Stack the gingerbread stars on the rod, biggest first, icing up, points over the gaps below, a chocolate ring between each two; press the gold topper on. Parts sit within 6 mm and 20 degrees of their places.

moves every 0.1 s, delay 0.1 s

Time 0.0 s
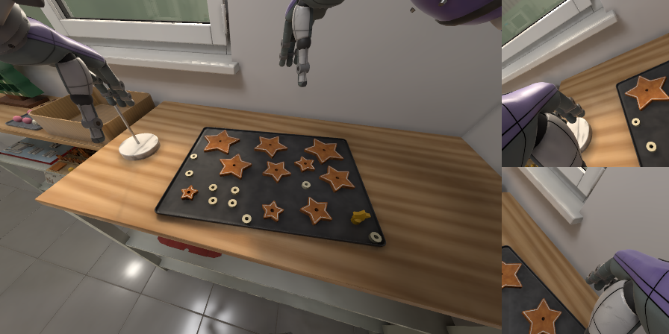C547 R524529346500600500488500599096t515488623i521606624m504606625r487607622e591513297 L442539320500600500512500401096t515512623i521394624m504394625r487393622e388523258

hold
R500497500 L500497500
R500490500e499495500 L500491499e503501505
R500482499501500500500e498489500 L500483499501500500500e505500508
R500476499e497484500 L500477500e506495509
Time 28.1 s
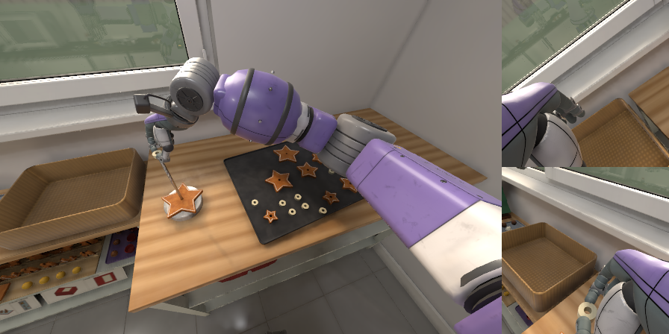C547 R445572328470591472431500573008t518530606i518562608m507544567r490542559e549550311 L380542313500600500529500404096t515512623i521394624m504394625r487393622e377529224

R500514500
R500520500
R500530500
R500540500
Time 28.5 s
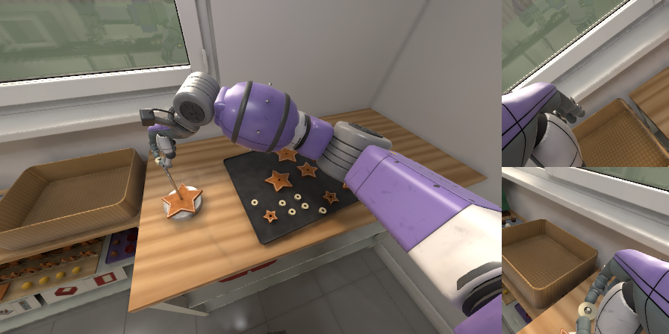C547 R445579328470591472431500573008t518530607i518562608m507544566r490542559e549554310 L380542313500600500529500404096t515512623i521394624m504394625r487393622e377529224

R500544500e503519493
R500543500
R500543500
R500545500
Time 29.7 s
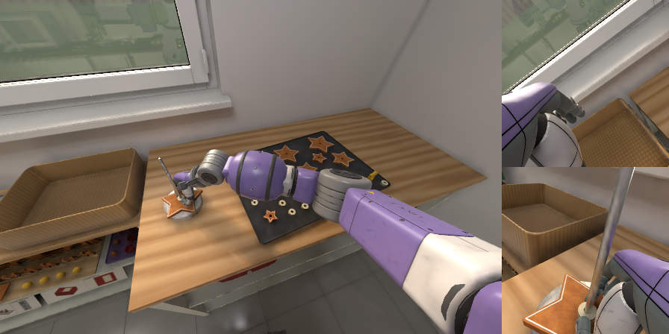C547 R445621328470591472431500573008t518530607i518563609m507544567r490542559e548574301 L380542313500600500529500404096t515512623i521394624m504394625r487393622e377529224

Rt500497500i500502500
Rt499494500i499507500m500500501r500500501
Rt499497499i499506499m500500504r500499504
Rm500500506r500499505
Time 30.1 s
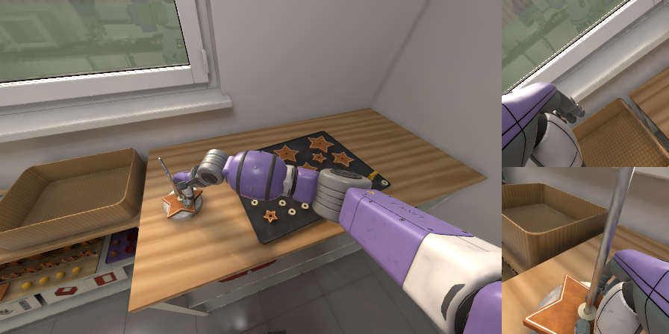C547 R445621328470591472431500573014t518526607i518566608m507544567r490542559e549574301 L380542313500600500529500404096t515512623i521394624m504394625r487393622e377529224

Rr500499505
R504491504m500500504r500499503
R511479510e510486509
R523478520500501499500
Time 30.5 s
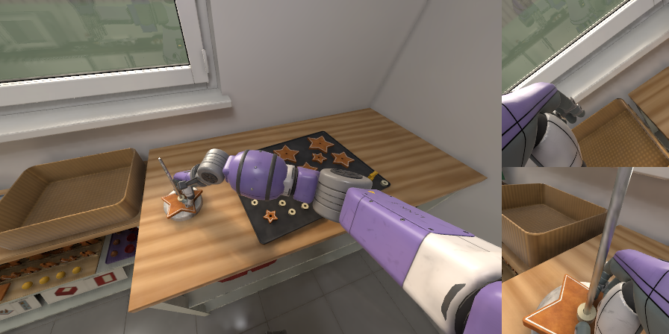C547 R446619328470591472432500573018t517524606i517570607m507544573r490541565e549573302 L380542313500600500529500404096t515512623i521394624m504394625r487393622e377529224

R535486528500503499500t500498500i500501500r500500501
R544493531500506500500t499493501i499507500
R549496530500510500500t498488507i498512506
R550499526500513500500t498485513i498516514
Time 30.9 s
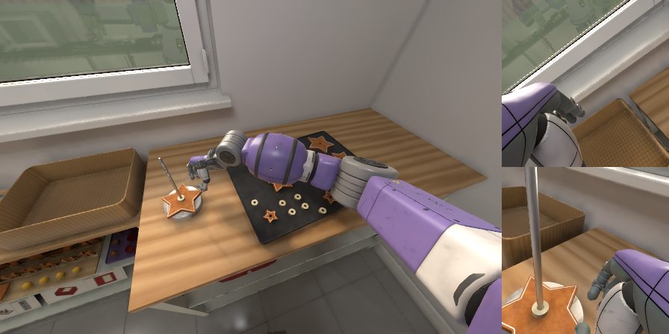C547 R460612339469592474435500576021t517522606i517572608m507544574r490540566e560568304 L380542313500600500529500404096t515512623i521394624m504394625r487393622e377529224

R551500523500516500500t499485516i499517517e538497491 L500500500
R550502521500516500500t502488512e536496490
R552502522500517500500t501492506
R551502521499517500500
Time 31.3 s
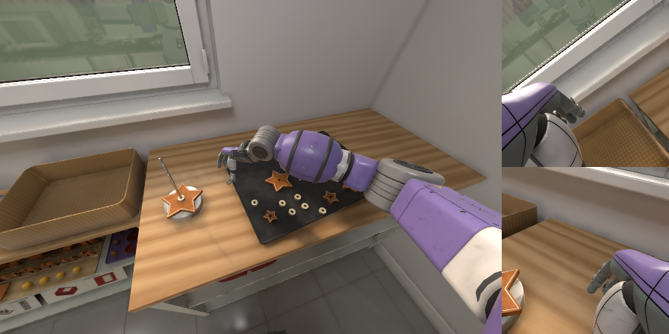C547 R482612351464592482454500589050t516504623i515593625m507544574r490540566e577567300 L380542313500600500529500404096t515512623i521394624m504394625r487393622e377529224

R551501521500517500500
R550501521500516500500t499499500
R550502521500517500500e523494488
R552502522500517500500t499500500
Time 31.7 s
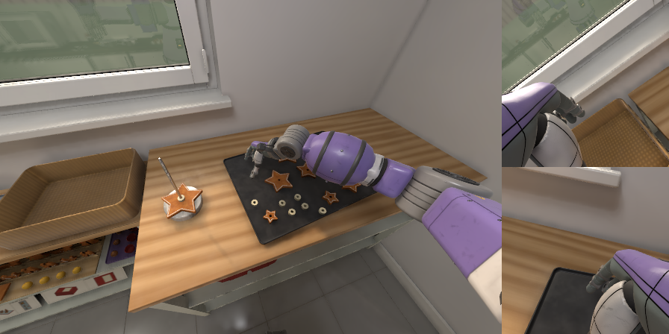C547 R504613360460591491478500598053t516500624i515593626m507544574r490540566e589566294 L380542313500600500529500404096t515512623i521394624m504394625r487393622e377529224

R552501522500517500500
R552502521500517499500
R550501521500517499500
R549501521500517500500
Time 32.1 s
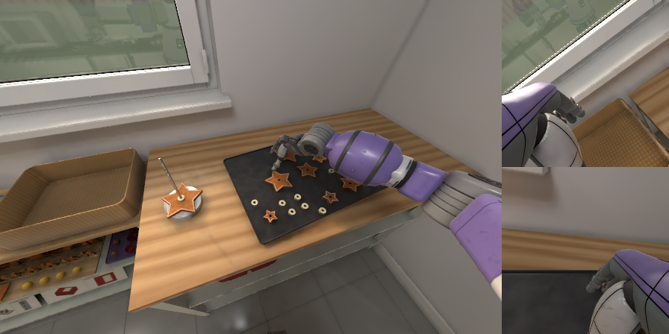C547 R528613370459591502505500600053t515500625i515593626m507544574r490540566e598564289 L380542313500600500529500404096t515512623i521394624m504394625r487393622e377529224

R552502522500517500500e510494495
R551502522500517500500
R550500522500517499500
R550501521500517499500
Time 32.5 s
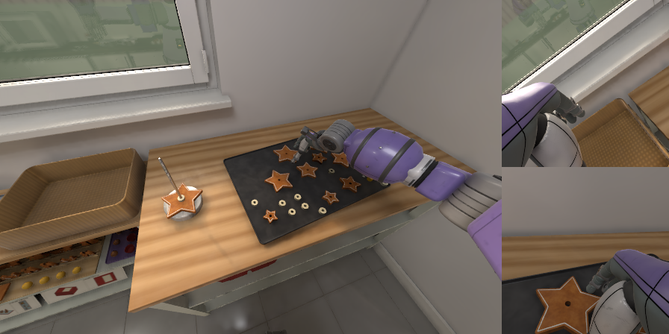C547 R550614380461591512530500595053t515500625i515593626m507544574r490540566e601562287 L380542313500600500529500404096t515512623i521394624m504394625r487393622e377529224

R550502521501517500500
R550502521501517500500
R550501521500517499500e494496508
R544500520500515499500e492495510
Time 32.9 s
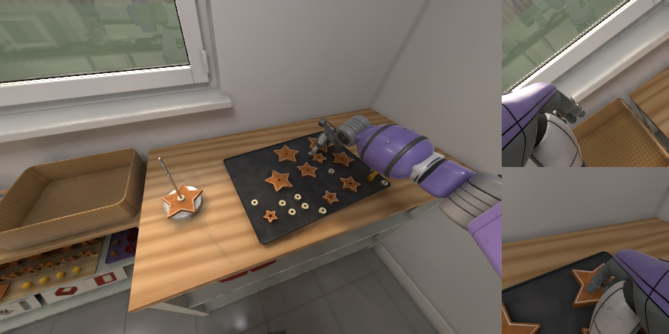C547 R573615390465591522553500585053t515500625i515593626m507544574r490540566e601562287 L380542313500600500529500404096t515512623i521394624m504394625r487393622e377529224

R536501517500513499500e490497510
R523501510500508500500
R508500504501503500500
hold
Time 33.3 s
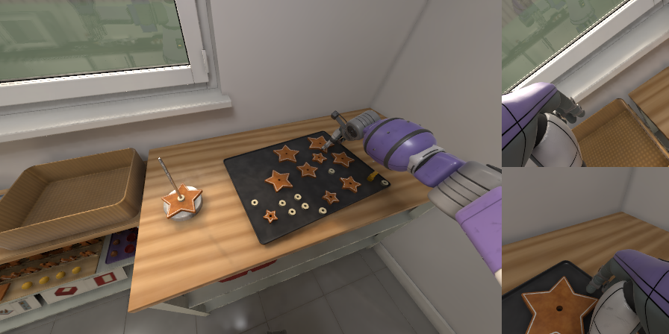C547 R588615397470591527568501573053t515500625i515593626m507544574r490540566e598560291 L380542313500600500529500404096t515512623i521394624m504394625r487393622e377529224

hold
R497506509
R495512518
R495513516
